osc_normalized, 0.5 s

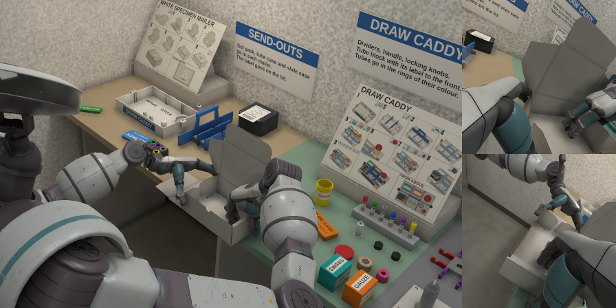R 745 -16 877, 0 -8 -100, 1 100 -8, 74, tips 21 11 153, 29 105 155, 6 105 154. L 743 165 897, -2 -87 -50, -100 3 -3, 119, tips 21 23 145, 27 -142 144, 6 -141 146. Base. Camera -224 -779 1963, 63 54 -56, 69 -72 7

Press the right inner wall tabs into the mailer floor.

[0.000, 0.000, 0.000, 0.000, 0.000, 0.000, -0.26, 0.000, 0.000, 0.000, 0.006, 0.001, 0.000, 0.000, 0.000, 0.000, 0.000, 0.000, 0.000, 0.000, 0.000, 0.000, -0.99, -0.001, -0.041, 0.021, -0.003, 0.032, 0.019, 0.000, 0.021, 0.010, 0.000, 0.000, 0.000]
